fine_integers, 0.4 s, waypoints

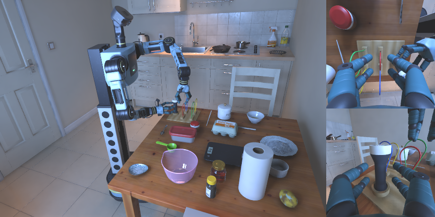R 363 70 72, 92 39 1, 39 -92 0, 52, tips 19 -34 131, 19 34 131, -19 34 131, -19 -34 131. L 447 -6 156, -7 1 -100, -96 26 7, 31, tips 19 22 131, 19 -25 132, -19 -25 132, -19 25 132. Base. Camera 512 -1350 788, -14 88 -45, 99 12 -7
36337,6979,7229,-19940,-4053,-20111,5161,1858,-3376,13056,1857,3405,13079,-1857,3408,13079,-1857,-3400,13128,44711,-568,15613,18835,-24568,-790,3074,1856,2195,13143,1857,-2499,13159,-1857,-2499,13159,-1857,2500,13158,0,0,0

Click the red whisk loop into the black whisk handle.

38023,7694,7021,-19988,-4082,-20049,5211,1858,-3399,13058,1857,3442,13082,-1857,3445,13082,-1857,-3450,13080,44706,-534,15604,18832,-24581,-764,2181,1856,2005,13107,1857,-2021,13077,-1857,-2021,13077,-1857,2022,13076,-7,-4,-1
